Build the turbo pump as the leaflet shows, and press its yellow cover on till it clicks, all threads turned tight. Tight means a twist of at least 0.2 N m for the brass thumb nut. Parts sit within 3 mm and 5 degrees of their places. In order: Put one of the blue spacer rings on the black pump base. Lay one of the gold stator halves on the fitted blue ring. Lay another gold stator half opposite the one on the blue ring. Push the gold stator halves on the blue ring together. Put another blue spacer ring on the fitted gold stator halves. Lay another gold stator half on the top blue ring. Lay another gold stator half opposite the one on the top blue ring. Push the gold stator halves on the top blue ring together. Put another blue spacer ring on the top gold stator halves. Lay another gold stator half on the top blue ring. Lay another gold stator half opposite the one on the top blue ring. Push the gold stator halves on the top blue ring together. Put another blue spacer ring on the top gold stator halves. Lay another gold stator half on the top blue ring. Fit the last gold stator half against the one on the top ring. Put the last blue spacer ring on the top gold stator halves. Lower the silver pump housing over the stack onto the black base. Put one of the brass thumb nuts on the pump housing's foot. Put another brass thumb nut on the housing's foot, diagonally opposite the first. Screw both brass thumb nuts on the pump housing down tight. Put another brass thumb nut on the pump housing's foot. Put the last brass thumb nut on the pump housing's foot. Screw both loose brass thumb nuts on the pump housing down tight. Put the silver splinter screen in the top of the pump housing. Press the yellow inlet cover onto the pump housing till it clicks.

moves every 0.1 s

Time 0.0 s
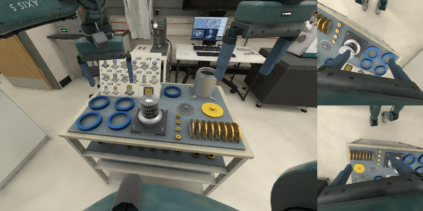C542 R548535314501600500402500482110e607489268 L462553334500600500402500482110e407512285 E489542

hold
B504497494
B513490480
B523481462
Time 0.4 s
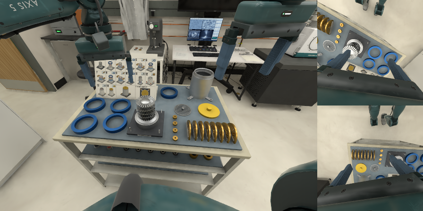C542 R548535314501600500402501482110e606489269 L463553334501600500402501482110e406512283 E489542

B531475449
B535472444
B533473447
B525479458
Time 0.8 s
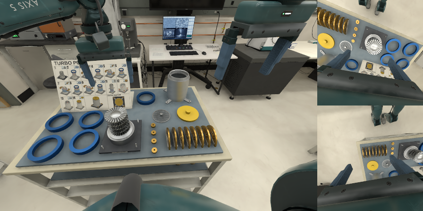C542 R548535314500600499402500482110e605489267 L462553334500600500402500482110e405512281 E489542

B515488475
hold
hold
hold
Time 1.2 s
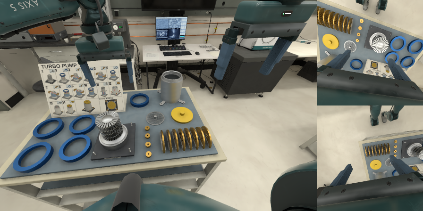C542 R548535314501600500402500482110e608489268 L462553334500600500402500482110e408512286 E489542

hold
hold
hold
hold
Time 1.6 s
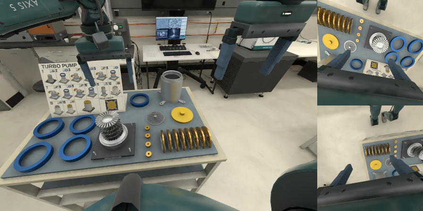C542 R548535314501600500402500482110e607489268 L462553334500600500402500482110e407512285 E489542

hold
hold
E501500
E516495
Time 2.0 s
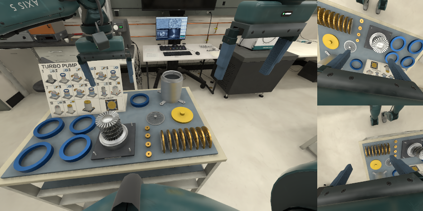C542 R548535313500600500402500482110e607489267 L463553334500600500402500482110e407512286 E489542

E543486
E570477
E582474
E570478
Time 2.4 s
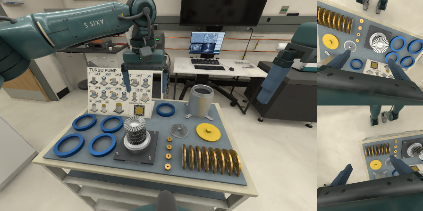C537 R570537295500600499401500510110e614491235 L494555339500600500401500510110e427514308 E505536

hold
hold
hold
hold
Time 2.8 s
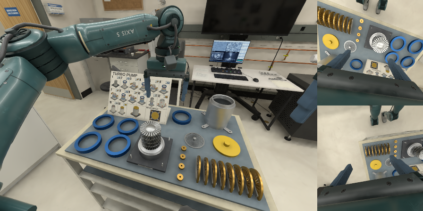C535 R577538287500600499402500521110e614492222 L506556339500600500402500521110e436515315 E511534

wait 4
R501500501501500500500
R504500504503501500500
R508500507505502499500
R512500509507502499500e502502492
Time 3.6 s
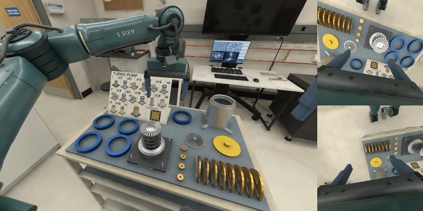C535 R579538290501600505403500522110e615493222 L506556339500600500402500521110e436515315 E511534

R516500511508502499500e502502489
R520499514511503498500e504505488
R524498517513504498500e505507487
R528497518514503497500e506508485
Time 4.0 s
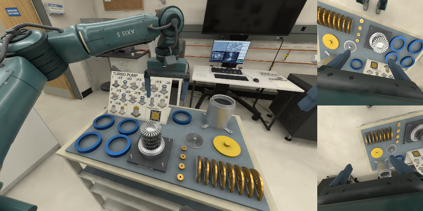C535 R589538296504597522404498527110e617495216 L506556339500600500402500521110e436515315 E511534

R532495519516503496500e506510484
R535494520518503495500e507512483
R538493520519503494500e508515482
R540492520519502493500e508516483
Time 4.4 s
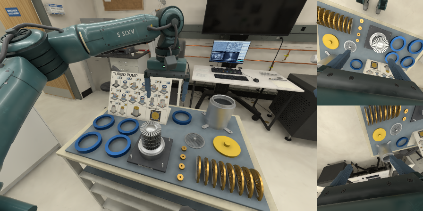C535 R605535305513587547405498530110e620500209 L506556339500600500402500521110e436515315 E511534

R542490520520501492500e508518483
R542488519521500491500e508521483
R541487517521499490500e509524484
R540485517522498488500e509526486
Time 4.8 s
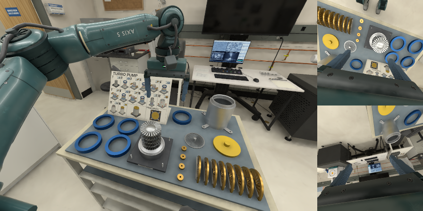C535 R624530313523566572404502529110e624510202 L506556339500600500402500521110e436515315 E511534

R537483518522497486500e509527489
R531481517522496484500e509528492
R526478516522495483500e508528494
R520476515522494481500e508529498
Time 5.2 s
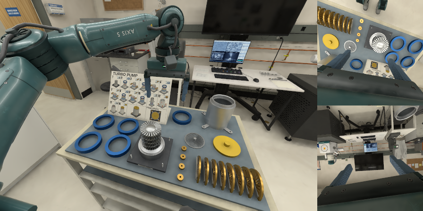C535 R637521320529532590405517525110e627522198 L506556339500600500402500521110e436515315 E511534

R513474514521493480500e508529503
R504472515521491479500e507526505
R496472514520490477500e506523509
R487473514519489475500e507525513
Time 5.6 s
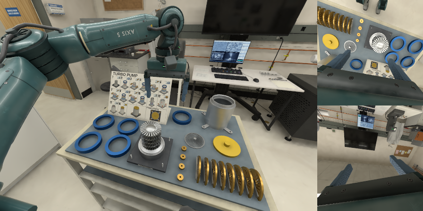C535 R638509327519494598411542520110e631534200 L506556339500600500402500521110e436515315 E511534

R476475513517489474500e507521516
R466479513516487472500e506516519
R456484513514485470500e504514521
R448490513513484469500e504512525
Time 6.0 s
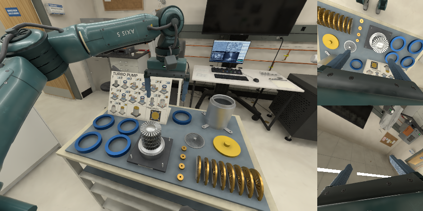C535 R621501332489470595433572515110e633541208 L506556339500600500402500521110e436515315 E511534

R441496511512484467500e503506526 Le500498499
R436505509510483465500e502502527
R428511506509481460500e501497528 Le500499499
R432521505507482460500e499493527
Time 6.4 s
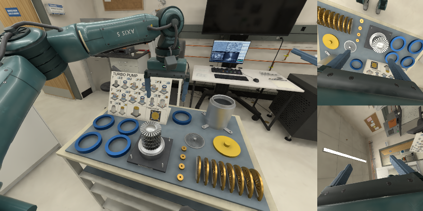C535 R593505336449475582476596514110e634543220 L506556339500600500402500521110e436514315 E511534

R441529502505483461500e499490524 Le500503501
R449536500503484461500e497486524
R458541499502486460500e496483522
R470544499500487459500e496481518
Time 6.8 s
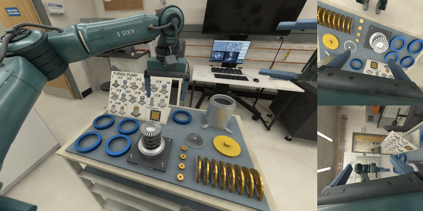C535 R572521336425511566531593519110e633537230 L506556339500600500402500521110e436515315 E511534

R483546499499489459500e495478516
R496545499498491460500e494477514
R508541499497493461500e493476511
R519536499496496461500e492476510
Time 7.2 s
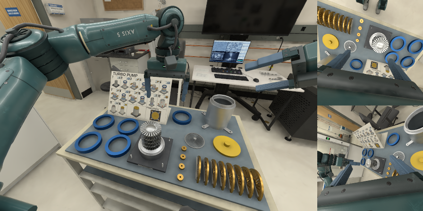C535 R572540336438557554576560523110e630527236 L506556339500600500402500521110e436515315 E511534

R528529498495498462500e492476507
R536522498495500464500e492476504
R541514498495501467500e491476502
R544506496495503469500e492479500
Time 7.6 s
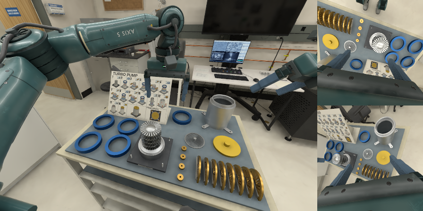C535 R588548334477584548597515521110e627517238 L506556339500600500402500521110e436515315 E511534

R544500495496504471500e492480499
R544494494496505473500e492480498
R541490492496506476500e492482498
R537488491496506479500e492484497
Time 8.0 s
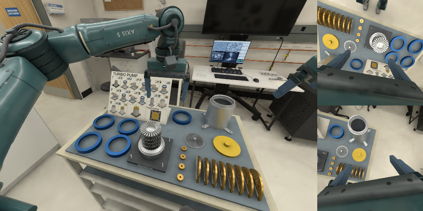C535 R607545331515589543596477513110e623509237 L506556339500600500402500521110e436515315 E511534

R532487491497506482500e493487497
R528486492498506484500e494489497
R523487493498505487500e495490497
R518489494498504491500
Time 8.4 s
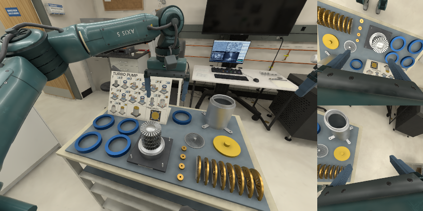C535 R619539328537585538590457507110e621503236 L506556339500600500402500521110e436515315 E511534

R513492495499503493500
R507495497500502496500
R503498499500501498500
hold
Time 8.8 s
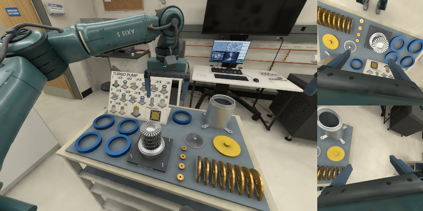C535 R622537326543583536587452505110e620502235 L506556339500600500402500521110e436515315 E511534

hold
R494504499499499501460 L496504502500497499460
R486508498499498502460e504508504 L490509504500493499460
R474513497499497503460e507514507 L480517508500486497460
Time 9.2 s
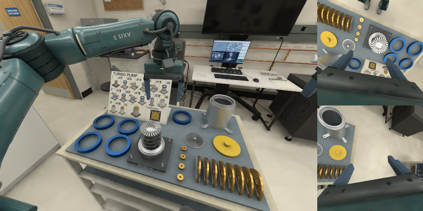C535 R617540326541584536588454507095e621504236 L503559340502600500401502513091e434516315 E511534

R464519496498496504460e504510508 L473525512499480496460
R456524494497495504460 L466531515498475495460
R451526494497494505500 L462534515498472495460
R450526494498493505500 L463535513498472495464
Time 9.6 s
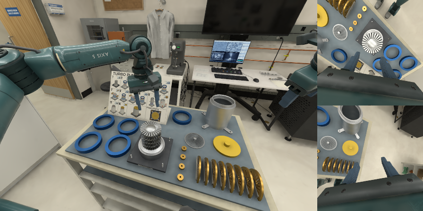C535 R598550323532587536590460516059e621506240 L488573346509600499404509474055e418524313 E511534

R450527493498493505500 L464536510497472495500
R450528493497494506500e491495516 L465537506496472494500
R450527494498494506500e489494518 L466538501496473494500
R450526494498493505500e488496521 L468540495496473495500
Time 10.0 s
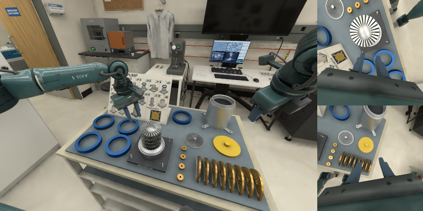C535 R575562321522591536591468526051e618505247 L473589348518598499425514436032e402533308 E511534

R451526494498493505500e486497523 L470541490495472495500
R451526494498494506500e485498525 L471541487494472495500
R450526493499494506500e483499527 L472542484493473495500
R450526493499493505500e480501528 L472543483493473495500
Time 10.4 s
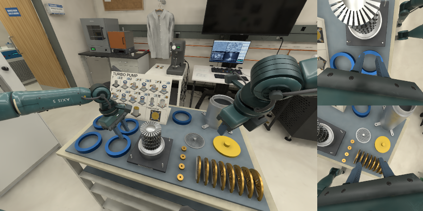C535 R553574318511593536590475536051e610504259 L460608342526596499459510409032e389541298 E511534

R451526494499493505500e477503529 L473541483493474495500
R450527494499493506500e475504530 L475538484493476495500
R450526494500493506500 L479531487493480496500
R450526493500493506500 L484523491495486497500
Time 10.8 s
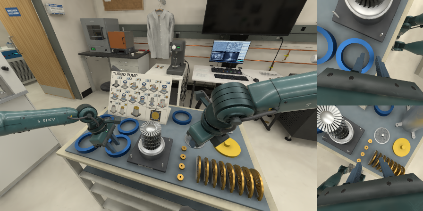C535 R531585315500593536588483545051e599505272 L450623335533594499492501400032e381547288 E511534

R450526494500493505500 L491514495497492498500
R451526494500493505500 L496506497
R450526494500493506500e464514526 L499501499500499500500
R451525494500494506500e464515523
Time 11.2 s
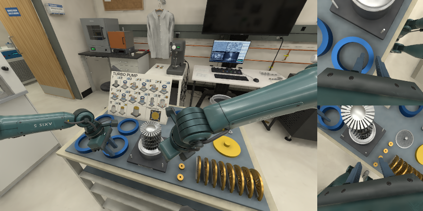C535 R509597312489593535583490554051e584511285 L448626334534594499498500400032e379548285 E511534

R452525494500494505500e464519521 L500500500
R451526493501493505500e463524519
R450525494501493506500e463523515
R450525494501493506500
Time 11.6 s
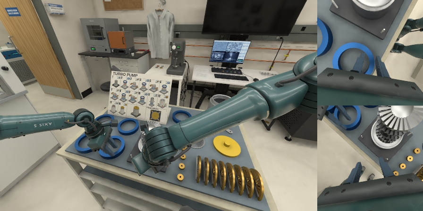C535 R486608310478591534578496562051e567520293 L448626334534594499497500400032e379548286 E511534

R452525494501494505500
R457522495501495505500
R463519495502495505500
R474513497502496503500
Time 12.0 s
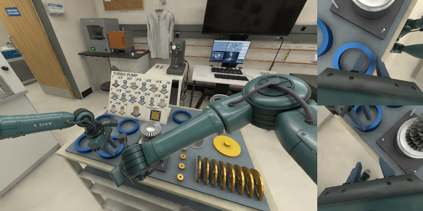C535 R468617307469589534573500568051e552532297 L448625334534594499497500400032e379548285 E511534

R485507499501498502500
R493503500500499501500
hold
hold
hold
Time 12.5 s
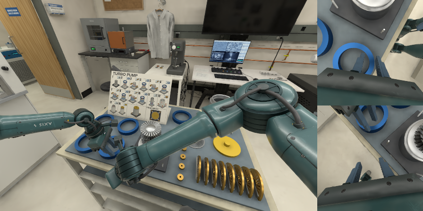C535 R465619307468589533572500569051e549534297 L448625334534594499497500400032e379548286 E511534

L494500497
L487500494
L484500493
L486500494
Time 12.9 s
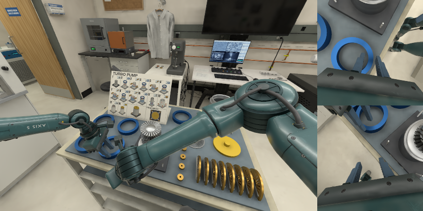C535 R465619307468588533572500569051e549534297 L444625332534594499497500400032e377547282 E511534

L492500496
hold
hold
hold
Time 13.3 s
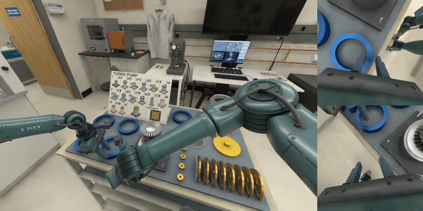C535 R466619307468588533572500569051e549534297 L442625331534594499497500400032e376547280 E511534

L499504500
L499508500
L498513499
L498516498
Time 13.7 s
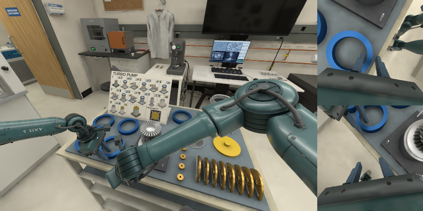C535 R466619307468588533572500569051e549534297 L441630331534594499497500400032e376548280 E511534

L499514499
L499510500500500500468
hold
hold
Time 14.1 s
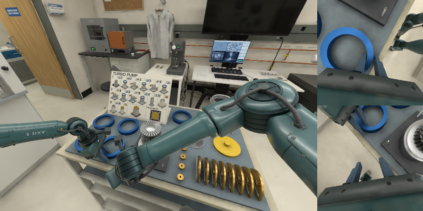C535 R466619307468589533572500569051e549534297 L441633331534594499497500400020e376549281 E511534

hold
L500500499
hold
L500499499
L500493500
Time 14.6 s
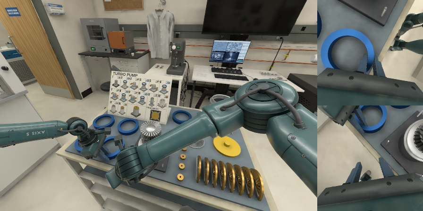C535 R466619307468589533572500569051e549534297 L441633331534594499497500400017e376549281 E511534

L500485500500501500500
L499481497501506501500
L496481492501513501500e497491496
L494488488500522501500e499494498
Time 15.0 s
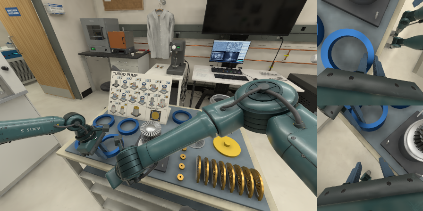C535 R466619307468589533572500569051e549534297 L440626329533594496487500401017e375547279 E511534

L493496484500528502500
L492501482500531501500
L492501483500531500500
L493502485499527499500
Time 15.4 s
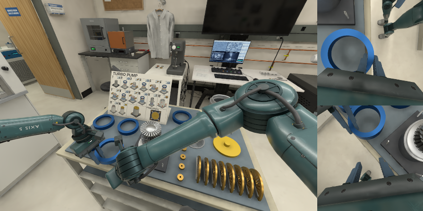C535 R466619307468589533572500569051e549535297 L436626322526595482445499417017e375547279 E511534

L495505488499521498500
L496510493499513498500
L498514497500506499500
L499514499
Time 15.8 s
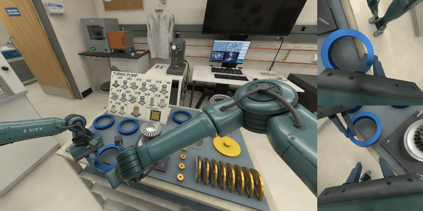C535 R466619307468589533572500569051e549534297 L435630318523594475428500431017e376548280 E511534

L500512500501500500513
hold
L500501500500500500500
hold
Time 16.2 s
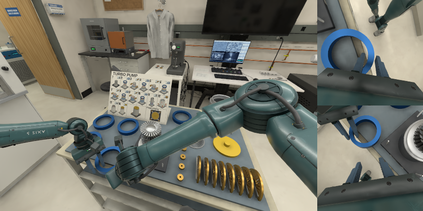C535 R466619307468588533572500569051e549534297 L435633318523594475428500431030e377549281 E511534

L500499500
L500494500
L500487502500500500520
L499480508499500499500
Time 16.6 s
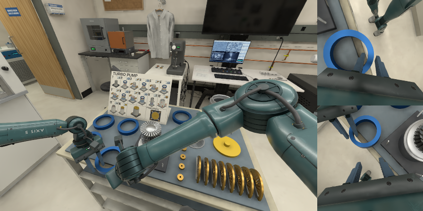C535 R466619307468588533572500569051e549534297 L435631318523594475428500431031e376548281 E511534

R499501500 L498478516498500498500
R497504504 L496481527497500496500e507495513
R493507508e496512501 L495488535496500495500e513498522
R487513514e493522501 L494499538495500496500e519503528
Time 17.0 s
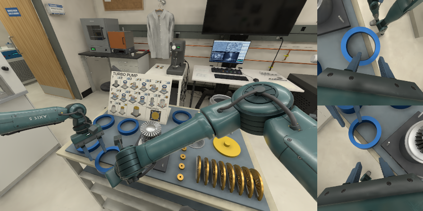C535 R464620309468589533572500569051e548537297 L433623329528592471428501431050e379547286 E511534

R483517518 L495508536495500496500
R485514515 L496510527497500497500
R491508509e497522499 L497508516499500498500
R496504504 L498504507
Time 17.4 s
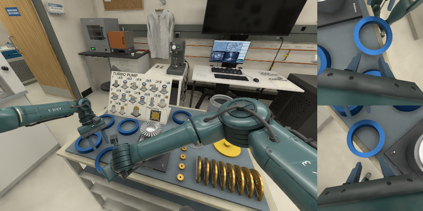C535 R458627315468589533572500569051e544547297 L431627341533588466427500431050e387550295 E511534

L500501503
hold
hold
R499504500e502506500 L500504500
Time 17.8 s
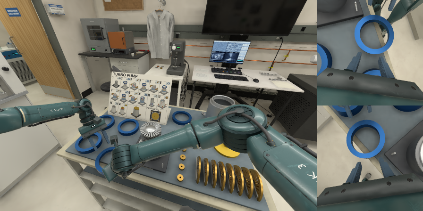C535 R458628315468589533572500569051e545549297 L431627342533588466427500431050e388551296 E511534

R498508501e500515499 L500508500
R497512502e500519498 L500511499
R496514503e498517497 L500513499
R496513502e497515497 L501512499
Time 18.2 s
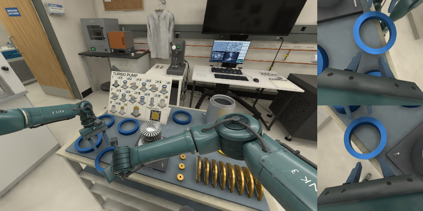C535 R457632316468589533572500569051e544555296 L431631342532588466427500431050e388552297 E511534

R496509502e498511498 L502509499
R496505504e498511498 L503505496
R495501505e497508498 L504501495
R495500506e497505498 L505500495
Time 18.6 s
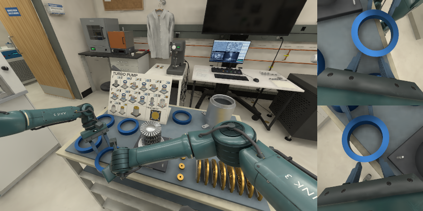C535 R455634317468589533572500569052e543559295 L432633341532589467428500431050e388553296 E511534

R494499506 L507500494499500500500
R494499507 L508500493
hold
R494496506 L508498494
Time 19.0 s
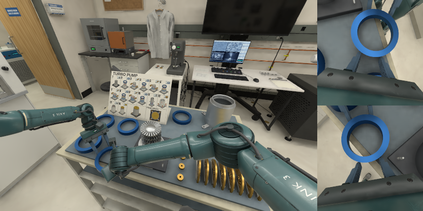C535 R455635317470590532572500569053e542560295 L432633341531590468428500431051e388552296 E511534

R494492506 L508494493
R494485506 L508487493
R495477506 L509481493
R495470506 L509475494
